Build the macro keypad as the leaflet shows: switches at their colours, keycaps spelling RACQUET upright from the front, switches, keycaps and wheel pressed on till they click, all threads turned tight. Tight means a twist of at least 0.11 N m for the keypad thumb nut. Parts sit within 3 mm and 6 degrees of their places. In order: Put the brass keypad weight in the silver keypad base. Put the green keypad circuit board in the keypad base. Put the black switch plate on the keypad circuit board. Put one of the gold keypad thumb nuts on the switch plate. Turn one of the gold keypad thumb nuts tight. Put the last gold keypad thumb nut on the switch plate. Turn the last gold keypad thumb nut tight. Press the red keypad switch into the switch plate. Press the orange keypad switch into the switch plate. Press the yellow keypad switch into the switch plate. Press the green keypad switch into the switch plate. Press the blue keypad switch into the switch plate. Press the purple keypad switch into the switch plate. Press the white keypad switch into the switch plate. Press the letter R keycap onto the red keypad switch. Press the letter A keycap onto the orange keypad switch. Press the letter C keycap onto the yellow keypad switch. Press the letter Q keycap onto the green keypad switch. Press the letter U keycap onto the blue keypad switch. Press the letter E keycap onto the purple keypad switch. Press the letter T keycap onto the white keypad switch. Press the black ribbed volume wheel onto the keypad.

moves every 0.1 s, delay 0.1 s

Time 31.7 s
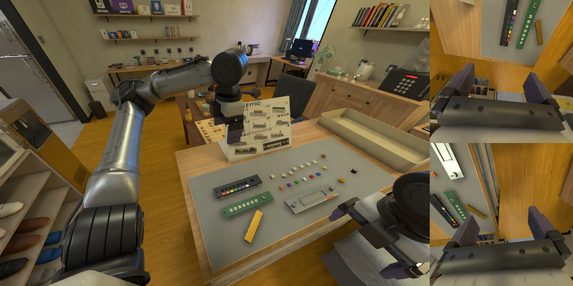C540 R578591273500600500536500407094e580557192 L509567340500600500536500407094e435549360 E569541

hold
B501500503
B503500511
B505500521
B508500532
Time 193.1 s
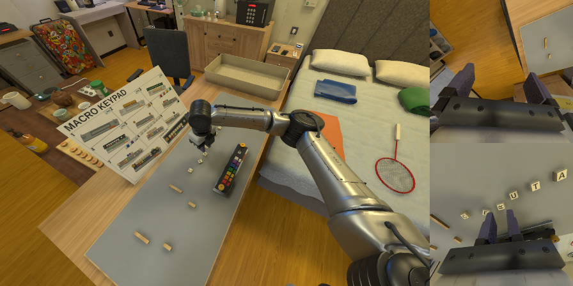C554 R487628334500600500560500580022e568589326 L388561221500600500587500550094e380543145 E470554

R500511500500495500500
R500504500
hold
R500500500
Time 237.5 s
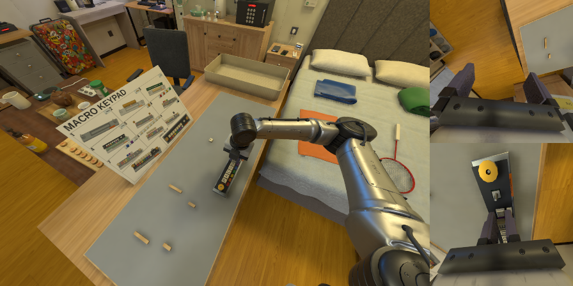C554 R522629321499600500588500453016e603588318 L388561221500600500587500550094e380543145 E470554

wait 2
R500504500
R500501500501500499510
R500500500500500499509
R500500500500500500500
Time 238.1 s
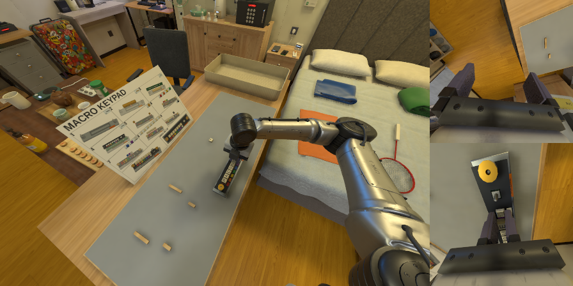C554 R522629321500600500588500453016e603588318 L388561221500600500587500550094e380543145 E470554

hold
hold
hold
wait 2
R499490501
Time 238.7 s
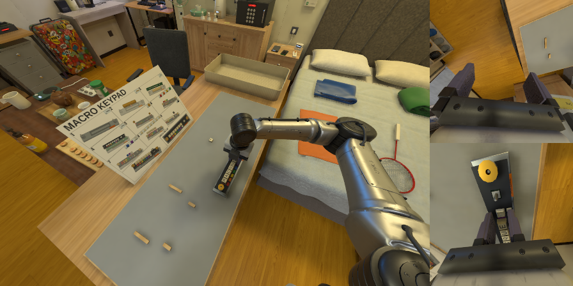C554 R522629321500600500588500453025e603588318 L388561221500600500587500550094e380543145 E470554

R497482505
R488483516e488492507
R480490527e477493510
R474497534500499500500
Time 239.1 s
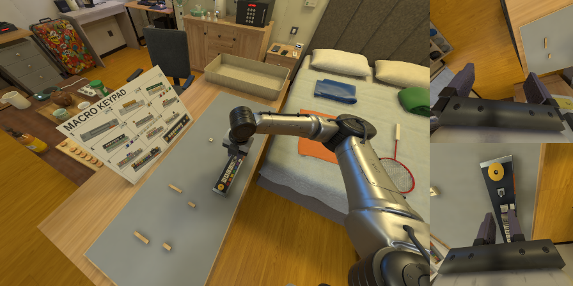C554 R518623326500600500588500453025e598585321 L388561221500600500587500550094e380543145 E470554

R472502537
R472504537
R473505537
R474509535
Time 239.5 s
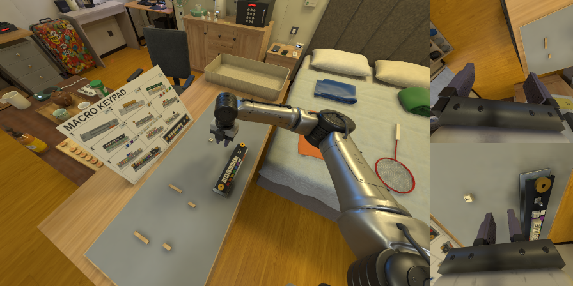C554 R506623342500600499589500454025e584586324 L388561221500600500587500550094e380543145 E470554

R477514532
R484518522
R490519513
R495514506501499500500
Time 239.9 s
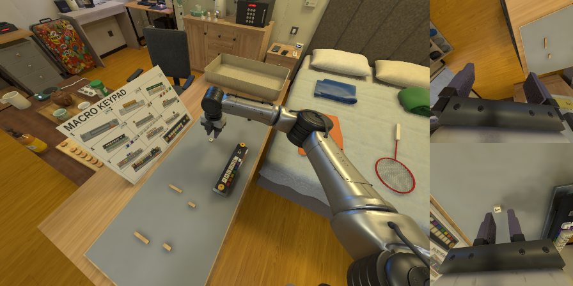C554 R498629354500600499589500454025e573589325 L388561221500600500587500550094e380543145 E470554

hold
R500501501
hold
hold
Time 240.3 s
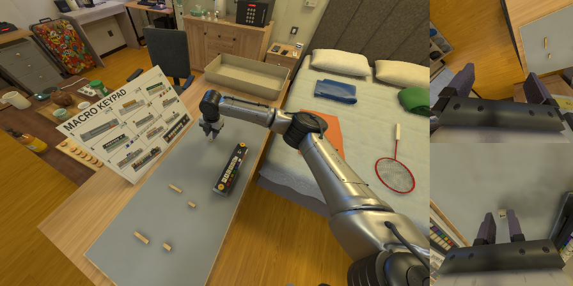C554 R497632355500600500589500454025e573589325 L388561221500600500587500550094e380543145 E470554

hold
hold
R500507500
R500515500
R500517499e500504499
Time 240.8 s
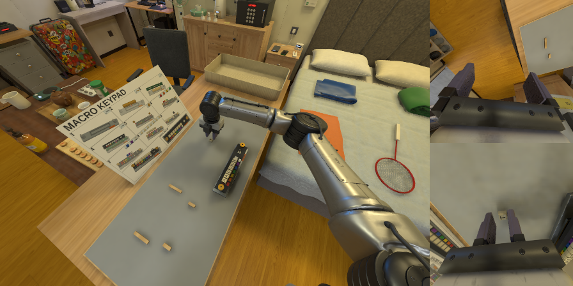C554 R497635355500600500589500454025e573591325 L388561221500600500587500550094e380543145 E470554

R500515499
R500509500
R500504500
R500501500
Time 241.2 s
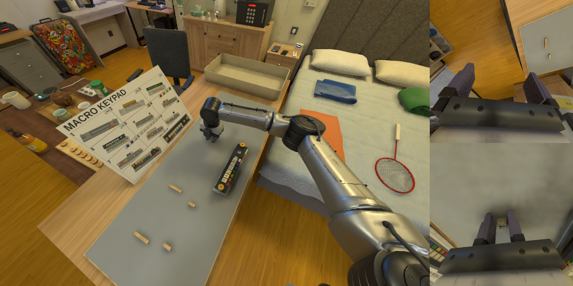C554 R497639355500600500589500454025e573592325 L388561221500600500587500550094e380543145 E470554

R500501500500500500475
hold
hold
hold
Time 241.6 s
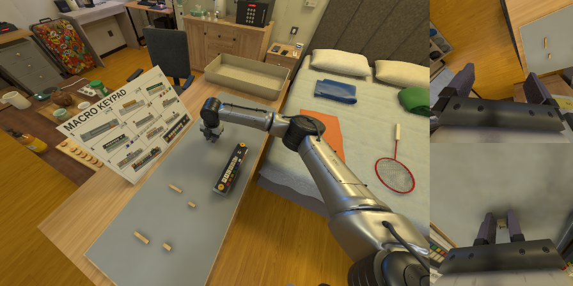C554 R497640355500600500589500454018e573592325 L388561221500600500587500550094e380543145 E470554

hold
hold
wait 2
R500489500
R501477500
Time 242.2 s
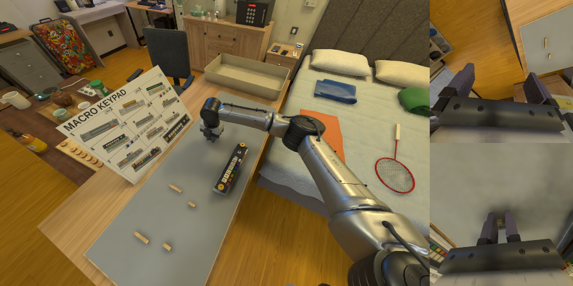C554 R497638355500600500589500454017e573591325 L388561221500600500587500550094e380543145 E470554

R504467497
R509465491
R519476480
R528491469500501500500
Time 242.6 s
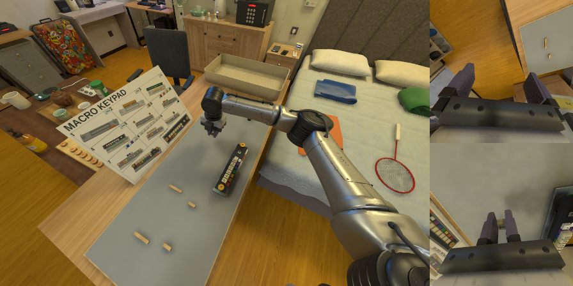C554 R501625350500600501589501454017e579587325 L388561221500600500587500550094e380543145 E470554

R533500463e539498493
R533501463
R532501465
R530501467
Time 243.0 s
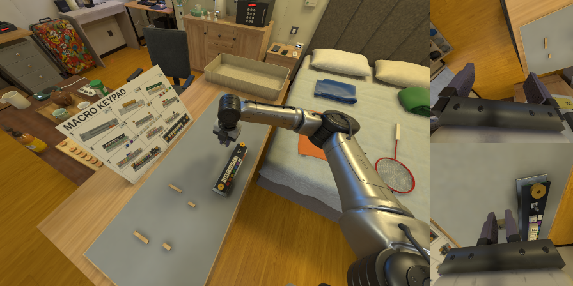C554 R515624335499600501589501453017e596586321 L388561221500600500587500550094e380543145 E470554

R525502472
R519501479499501499500
R510501489
R503500496499500500500
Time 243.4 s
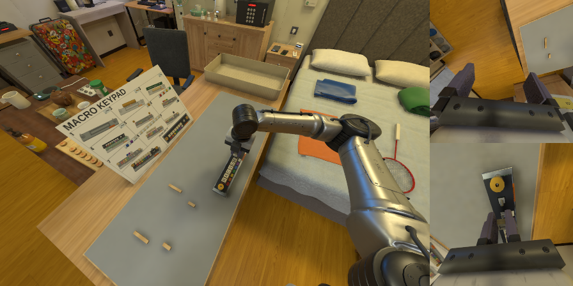C554 R524624326500600500588500453017e605586318 L388561221500600500587500550094e380543145 E470554

R500500499
hold
hold
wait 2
R500506500
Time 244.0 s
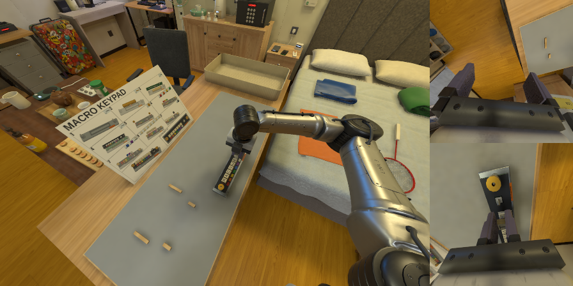C554 R524624325500600500588500453017e605586318 L388561221500600500587500550094e380543145 E470554

R500512500
R500512500
R500508500
hold
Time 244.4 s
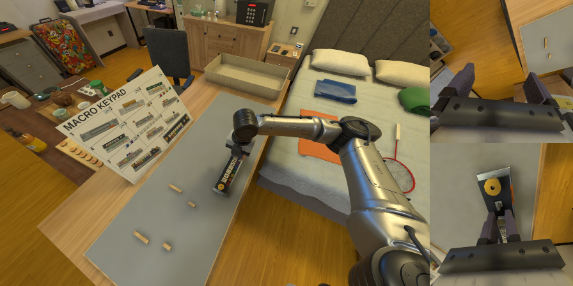C554 R524629325500600500588500453017e605587317 L388561221500600500587500550094e380543145 E470554

hold
R500505500
R500508500
hold
R500508500
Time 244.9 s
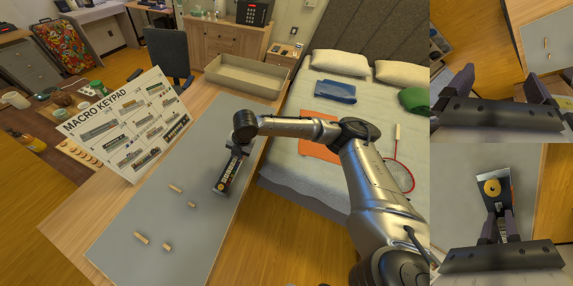C554 R524629325500600499588500453017e605588317 L388561221500600500587500550094e380543145 E470554

hold
hold
R500504500
R500501500501500499510
R500501500501500500509
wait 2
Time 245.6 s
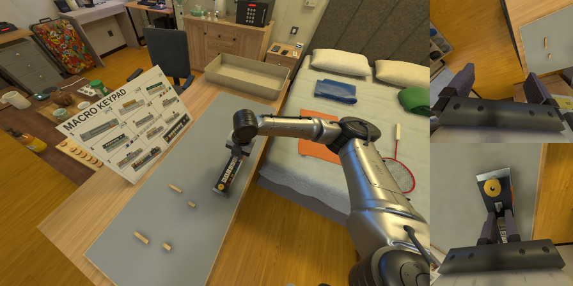C554 R524629325500600500588500453019e605588317 L388561221500600500587500550094e380543145 E470554

hold
R500499500
hold
hold
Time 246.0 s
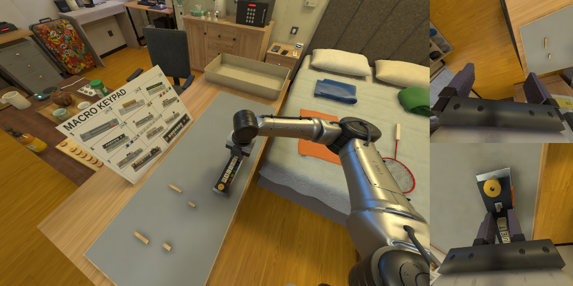C554 R524629325500600500588500453026e605588317 L388561221500600500587500550094e380543145 E470554

hold
R500489502500500500503
R502480506
R508482521
